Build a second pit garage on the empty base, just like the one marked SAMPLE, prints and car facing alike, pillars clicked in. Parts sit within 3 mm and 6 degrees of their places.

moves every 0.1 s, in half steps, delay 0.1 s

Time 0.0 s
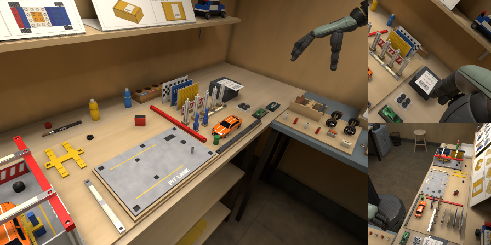C535 R626556445500600500417500555115t519487648i527625649m505626650r484626645e638535357

hold
Rm500498500
Ri497500500m500477498r500488501
Ri495500500m501448482r500451492
Ri493500499m502435455r502430465
Rm502453450r503440438
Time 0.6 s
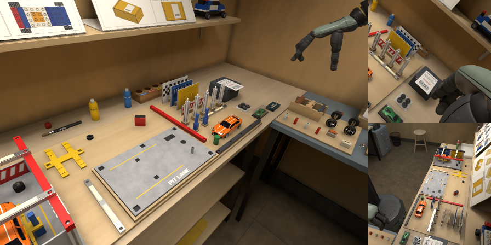C535 R626556445500600500417500555099t519487648i524624649m506586640r483592643e638535357

Rm502480464r504472445
hold
Rm500498492r500500491
Ri500501500m500500494r500500497
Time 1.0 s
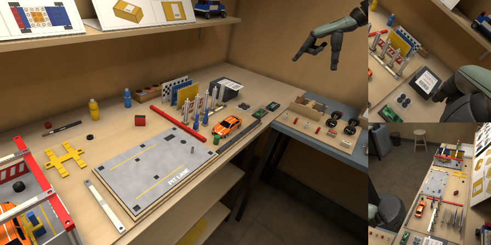C535 R626556445500600500417500555081t520487647i520621650m508553595r487549583e638535357

R490504498502496499500t500503501i500497500m500500496
R476510492504490498500t500507501i500494500
R458522487507484497500t500510501i500491500
R442536481509476496500t500511500i500490500
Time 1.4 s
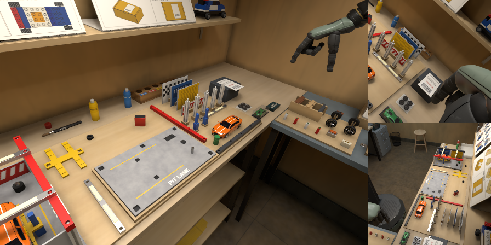C535 R622558444501600502414500551073t520492649i520616650m508553590r487548580e637537356

R430548478511472495500t500510500i500490500
R425554478513470494500t500510500i500489500
R422556476513468496500t500511500i500489500
R423556475514468498500t500511500i500489500
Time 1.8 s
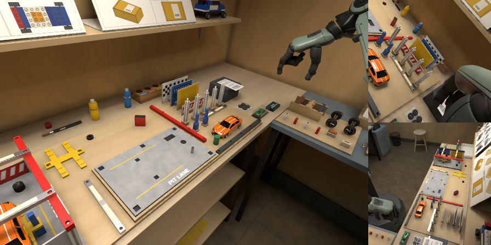C535 R607569440504599511405500531053t520505649i520602650m508553590r487548580e629544351

R427554478513470498500t500511500i500489500
R434550478513472498500t500510500i500489500
R447542483511478499500t500510500i500489500
R465534488507484501500t500510500i500489500
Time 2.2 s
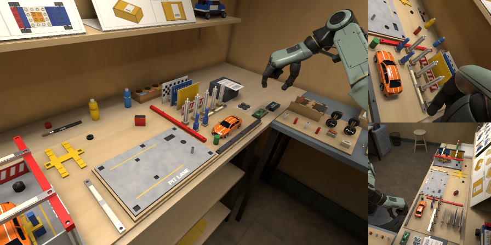C535 R593579436502598521401500511035t520517649i520590650m508553590r487548580e622550345

R481520493503492501500t500510500i500495500
Rt500510500i500495500
Rt500502500i500498500
Rt501508498i502487497m500500498r500500499
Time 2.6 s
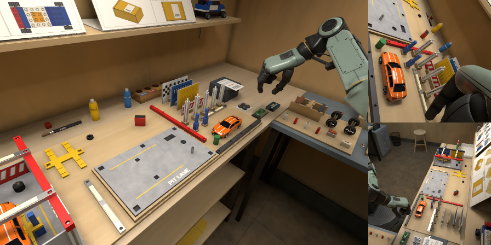C535 R588584434501597524400500504017t520530649i520580650m508553590r487548580e620552342

Rt500501500i500498500m500500499r499500500
R500500500t500504500m500500501
Rt499499501i499504501m500500501r500500501
R502500499t501512497i502488497m500500498r500500498
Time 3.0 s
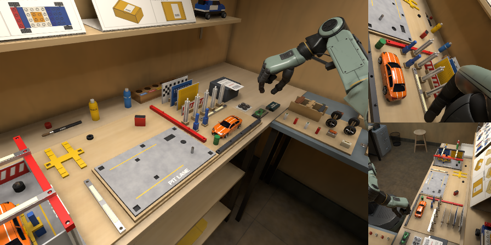C535 R588584434501597524400500504012t520533649i521577650m508552590r486548579e620552342

R506500499t500501500i500501500m500500499r501500500 B501500501
R507500497i500503501m500500501 B503500502
R507500497r500500501 B504500503
R509500496m500500501 B505500504
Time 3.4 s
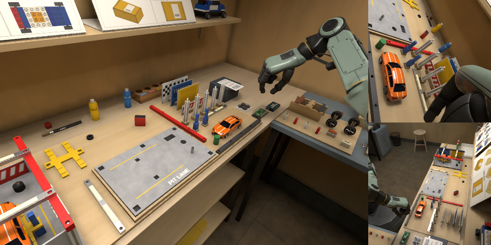C535 R588584434500597524400500504009t520536648i521576650m508553589r487548579e620552342

R515500495i499501500 B506500505
R520500495500502500500 B507500506
R524500495 B507500507
R526500494500502500500 B508500507
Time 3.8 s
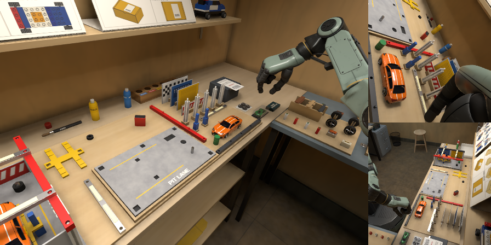C535 R586584434500597524400499503011t520535649i520577650m508553590r486548579e618553342

R530500494500502500500 B510500508
R534500492500504500500 B511500508
R537500493 B511500509
R539500492499502498500 B512500510
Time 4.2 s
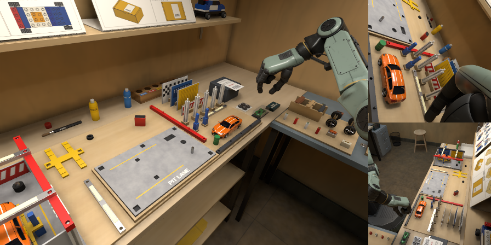C535 R586584434500597524400499503011t520535649i520577650m508553590r486548579e616554343

R543500493499504498500 B513500511
R543500493500504500500 B513500511
R546500493500504500500 B514500511
R549500492500504500500 B515500511
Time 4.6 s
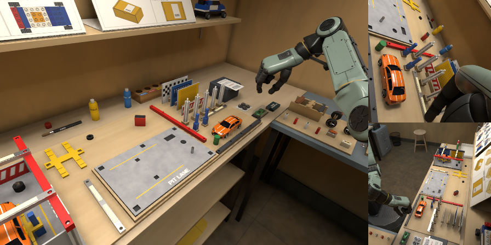C535 R585584434500597524400500502011t520535649i520577650m508553590r486548579e612555343

R551500491500506500500 B515500512
R551500491 B515500513
R554500492499504498500 B516500513
R556500491497506499500 B517500513
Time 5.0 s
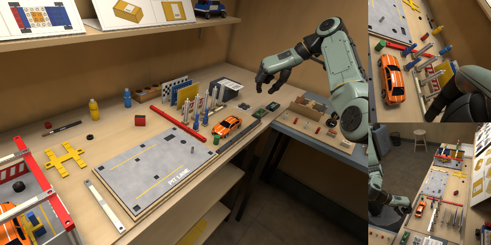C535 R585584434500597525400499502011t520535649i520577650m508553590r486548579e609557344

R557500490500506500500 B517500514
R557500490500504500500 B516500514
R557500490499504498500 B516500514
R561500493499506498500 B517500514
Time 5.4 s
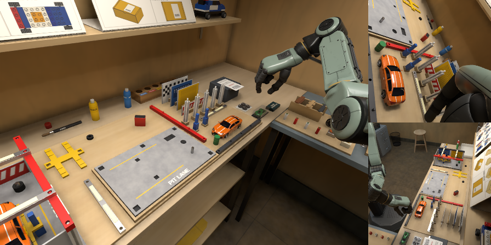C535 R585584434500597524400499501011t520535649i520577650m508553590r486548579e604557345

R561500493500506500500 B517500514
R560500491500506500500 B517500514
R559500489499506498500 B517500513
R558500492499506498500 B517500513
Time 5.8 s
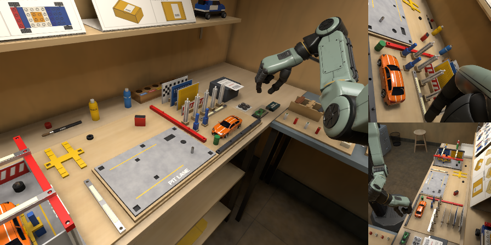C535 R585584434500597524400499502011t520535649i520577650m508553590r486548579e600558346

R556500493500506500500 B516500513
R556500491500506500500 B516500513
R556500491 B515500513
R554500492499504498500 B515500513
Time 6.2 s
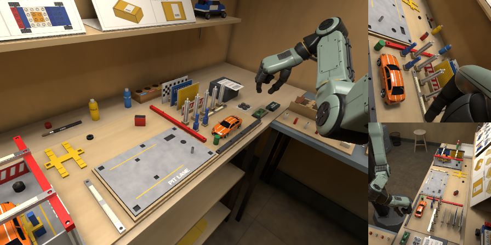C535 R585584434500597524400499502011t520535649i520577650m508553590r486548579e596558347

R552500493499506498500 B515500512
R552500493500506500500 B514500511
R550500494500506500500 B513500510
R548498493 B512500510
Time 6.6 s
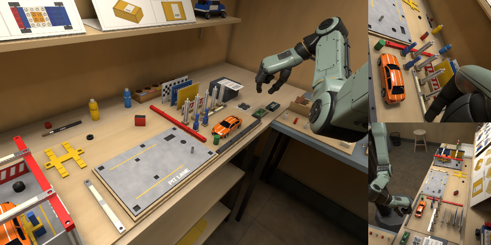C535 R586584435500597524400499502011t520535649i520577650m508553590r486548579e593558348

R544498494499504498500 B512500510
R539500494 B511500509
R537500493500504500500 B510500508
R537500493500504500500 B509500507
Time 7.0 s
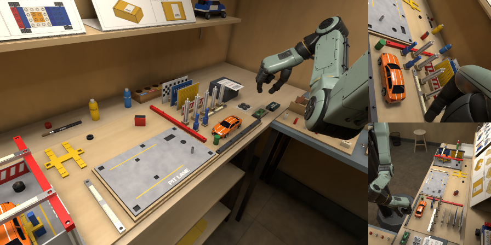C535 R586584435500597524400500502011t520535649i520577650m508553590r486548579e590557349

R533500495500504500500 B508500506
R530500497 B507500506
R525500497500502500500 B507500505
R521500497 B506500504
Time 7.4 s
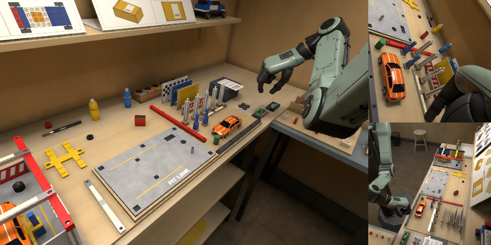C535 R587584435500597524400499503011t520535649i520577650m508553590r486548579e588556350

R519498498499502498500 B504500503
R515498499499504498500 B503500503
R513500498
R508500498 B501500500
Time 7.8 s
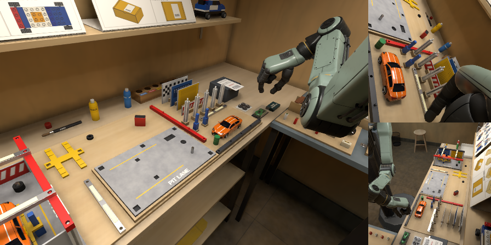C535 R588584435501597524400500504011t520535649i520577650m508553590r486548579e587556350

R501500497 B501500500
R501500497 B501500502
R504500498 B500500505
R509498500500502500500 B500500508
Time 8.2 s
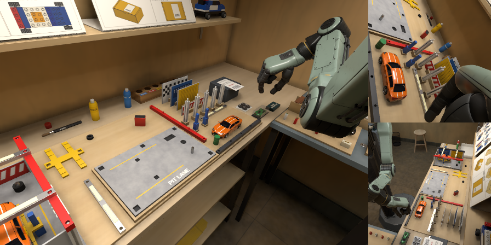C535 R587584434501597524400500504011t520535649i520577650m508553590r486548579e587556350

R511498499 B500500510
R515500499500502500500 B500500513
R518500500500504500500 B500500515
R522500500500506500500 B500500517
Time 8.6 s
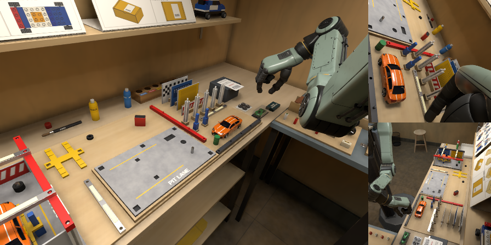C535 R585584435500597524400500502011t520535649i520577650m508553590r486548579e586556350

R528500498500506500500 B500500518
R534500497500506500500 B500500520
R537500498500508500500 B500500521
R538500500500508500500 B500500522
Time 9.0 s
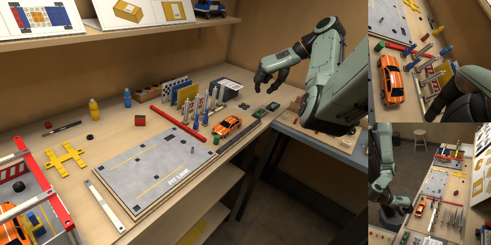C535 R584584434500597524400500501011t520535649i520577650m508553590r486548579e586555350

R539500499500508500500 B500500523
R541500498500508500500 B500500523
R544500499500508500500 B500500523
R547498500502510499500 B500500522
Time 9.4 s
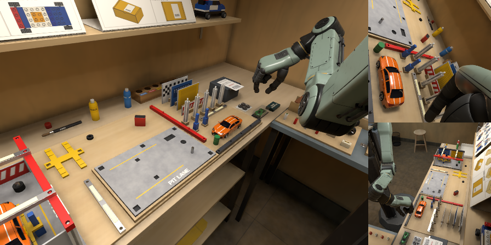C535 R583584434499597524400499500011t520535649i520577650m508553590r486548579e585555350

R546498498501510497500 B500500522
R544500499499508498500 B500500521
R542500500500508500500 B500500519
R540500501500508500500 B500500517
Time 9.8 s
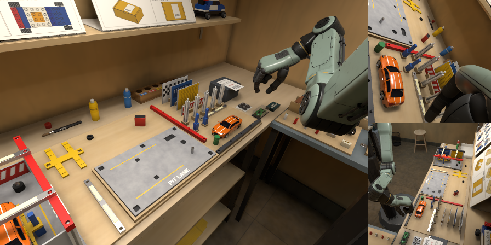C535 R583584435500597524400500500011t520535649i520577650m508553590r486548579e586554349

R538500500500508500500 B500500516
R535500499500508500500 B500500514
R530500497500506500500 B500500512
R526500499499506498500 B500500509
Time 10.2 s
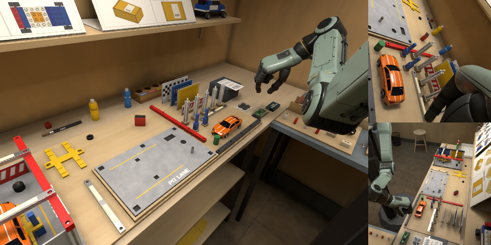C535 R585584435500597524400499502011t520535649i520577650m508553590r486548579e586553349

R524500499 B500500507
R520500499500504500500 B500500504
R513498500
R511498499502502499500
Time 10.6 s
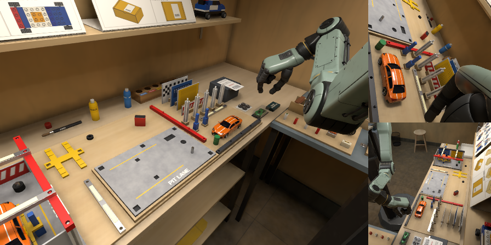C535 R587584434500597524400499503011t520535649i520577650m508553590r486548579e587553349

R508500498502502499500
R506500499500502500500
hold
R500500500
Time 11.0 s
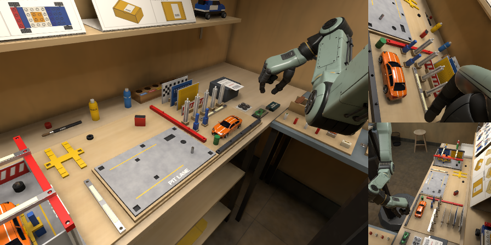C535 R589584434501597524400500504011t520535649i520577650m508553590r486548579e588553348

hold
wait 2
R500496500
R500484500e500484500
R500468500e500466500
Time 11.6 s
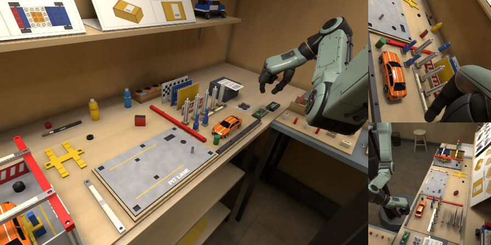C535 R589584434501597524400500504011t520535649i520577650m508553590r486548579e588553349

R500456500e500456500
R499448498e501456502
R500448500e501458502
R500458500e501460502
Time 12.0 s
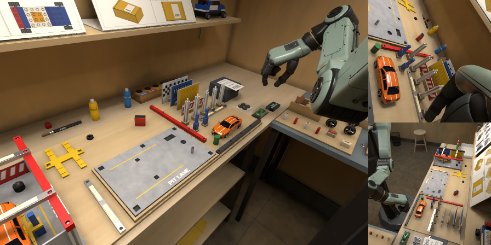C535 R589574434501597524400500504011t520535649i520577650m508553590r486548579e588544349

R500464500e500460500
R500462500e500460500
R500460500e500460500
R500458500e500460500
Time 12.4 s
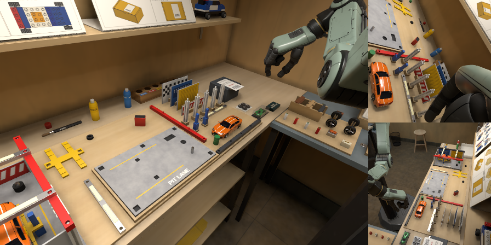C535 R589565435501597524400500504011t520535649i520577650m508553590r486548579e588535349

R500460500e500460500
R500470500e498462496
R500486500e498476496
hold
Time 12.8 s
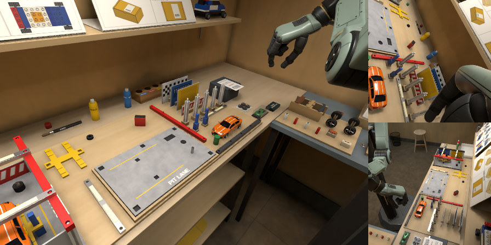C535 R589557435501597524400500504011t520535649i520577650m508553590r486548579e588527349

R501500497
hold
hold
R483504497500494500500
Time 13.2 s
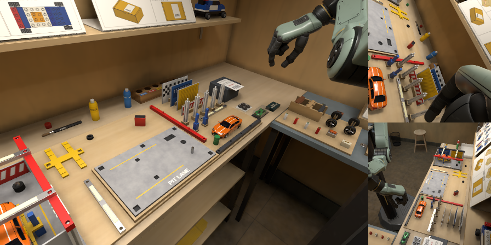C535 R589557434501597524400500504011t520535649i520577650m508553590r486548579e588526348

R465514492501486502500
R445530487501478502500
R431542482501472502500
R422550480501470502500
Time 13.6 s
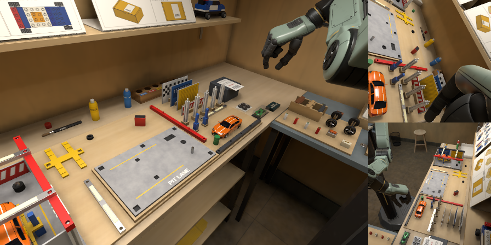C535 R584559433498597525400499497011t520535649i520577650m508553590r486548579e585527348

R420554481499468503500
R419556479499466503500
R420554481501466502500
R420554481501468502500
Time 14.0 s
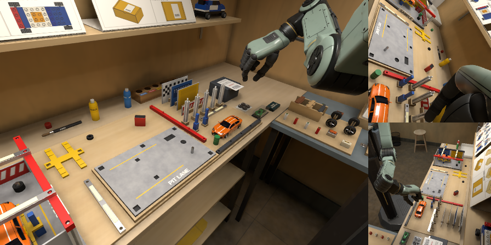C535 R566570429491597523404498473011t520535649i520577650m508553590r486548579e578529347

R419554479499468503500
R419554479499466503500
R420552481499468503500
R425550483499470503500
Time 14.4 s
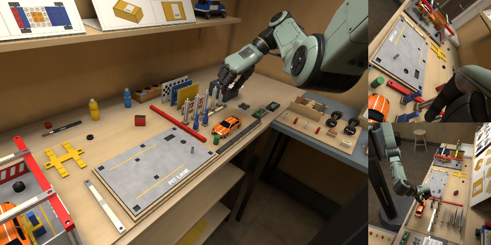C535 R546584424484597519415496447011t520535649i520577650m508553590r486548579e570529348

R437546484501474502500
R456538488501482502500
R477530493501490502500
R492514497
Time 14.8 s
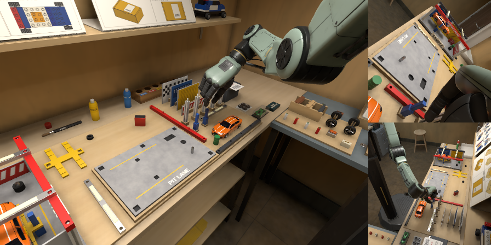C535 R531595420479597515427495432011t520535649i520577650m508553590r486548579e563527351

hold
R500500500
hold
hold
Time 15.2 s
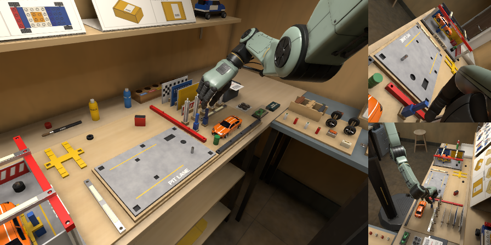C535 R530597420478596515428495430011t520535649i520577650m508553590r486548579e563527352

R501512502
R502526504t500502500i501498500
R502532504t500505500i501494500
R500530500
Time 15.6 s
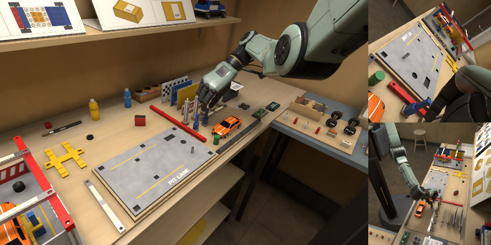C535 R530600420478596515428495430011t520535649i521577650m508553590r486548579e563526353

R500516500t499504500i500494500
R500504500500500500500t499504500i500494500
Rt500504500i501495500
Rt500504500i501494500
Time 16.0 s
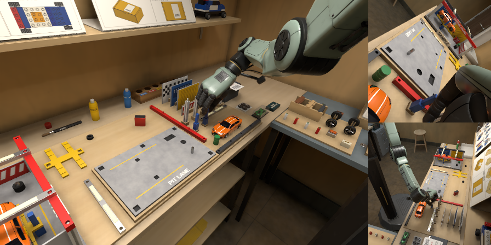C535 R530604421478596515428495430002t519540649i521570651m508553590r486548579e563525355

Rt500501499i500497499
R500498500t501506498i501493497m500500498r500500499
R500488500t502511496i502489495m500499496r500500496
R500478500t502513496i502488496
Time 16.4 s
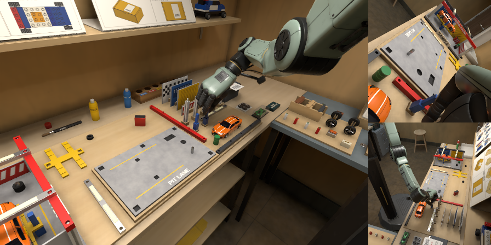C535 R530604421478596515428495430000t519541649i522567650m508553589r486548579e563525355

R499484498m500500496r500500496
R499494498m500500496r500500497
Rm500500496r500500497
Rm500500496r500501497
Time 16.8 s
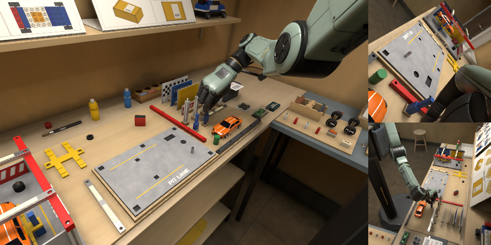C535 R530601420478596515428495431000t519542648i522566650m508552584r486549574e563526353

R500496500
R502480499503502501500m500500496r500501497
R501462497508502503500
R497450490512500503500m500500497r500501497
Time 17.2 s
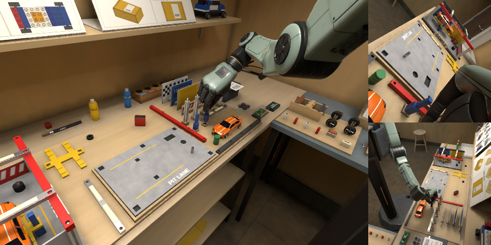C535 R530599421478596516428495431000t519542648i522566650m508552580r486550571e563527352

R493442486515500504500
R488440475513500505500m500501498r500501498
R480446459511500504500
R470456443508500503500
